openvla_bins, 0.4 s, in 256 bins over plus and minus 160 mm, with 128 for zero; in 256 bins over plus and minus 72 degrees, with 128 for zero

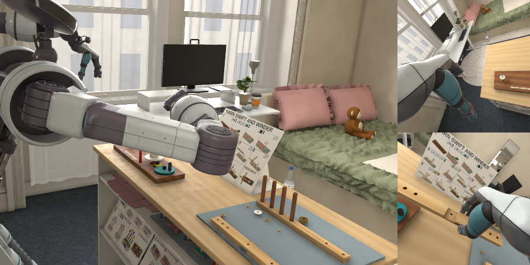R 3 88 1686, -6 95 29, 85 -10 52, 30, tips 21 33 153, 34 84 155, 9 84 154. L -525 -271 2038, -7 95 29, -38 25 -89, 119, tips 21 14 152, 30 -130 154, 6 -130 154. Base. Camera 755, 7 -95 -29

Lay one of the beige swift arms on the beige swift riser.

84 92 182 129 127 128 33 128 128 128 128 128 128 128 128 128 128 128 128 128 128 128 255 128 128 128 128 128 128 128 128 128 128 128 128
